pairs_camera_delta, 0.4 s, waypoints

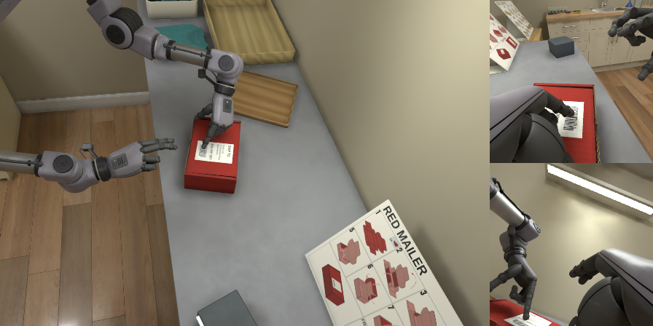R -236 -24 1012, 65 1 76, 68 -45 -58, 96, tips 15 -12 123, 26 105 124, 5 106 126, -11 40 66, -27 38 59. L -134 -98 1155, -60 55 58, -34 -83 44, 70, tips 15 12 123, 25 -101 126, 5 -44 74, -11 -40 66, -27 -38 60. Base. Camera 986, 12 -58 -80

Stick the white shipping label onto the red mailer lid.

R: position x=+0 y=+0 z=+0 rotation rx=+0.0 ry=+0.1 rz=+0.0 thumb thumb_x=+0 thumb_y=+0 thumb_z=+0 index index_x=+0 index_y=+0 index_z=+0 middle middle_x=+0 middle_y=+0 middle_z=+0 ring ring_x=+0 ring_y=+0 ring_z=+0 little little_x=+0 little_y=+0 little_z=+0 | L: position x=-13 y=+7 z=+12 rotation rx=-0.3 ry=-1.2 rz=+0.2 grip=+1 thumb thumb_x=+0 thumb_y=+0 thumb_z=+0 index index_x=+0 index_y=-4 index_z=-2 middle middle_x=+0 middle_y=+0 middle_z=+0 ring ring_x=+0 ring_y=+0 ring_z=+0 little little_x=+0 little_y=+0 little_z=+0 | base forward=+0 left=+0 turn_left=+0.0
